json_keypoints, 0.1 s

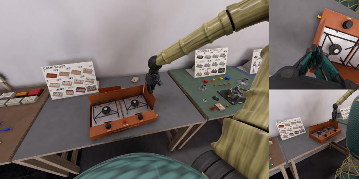R 610 -304 189, 7 0 -100, 0 100 0, 3. Base. Head -18 43. Camera 129 -27 695, 70 -23 -68, -31 -95 0
{"arm": {"points": [601.9, -303.8, 309.1, 610.2, -315.3, 189.4, 610.2, -292.8, 189.3]}, "base": [0.0, 0.0, 0.000], "head": [-0.313, 0.744]}

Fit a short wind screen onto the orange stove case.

{"arm": {"points": [601.7, -297.9, 307.7, 610.3, -308.2, 188.1, 610.3, -288.2, 188.0]}}
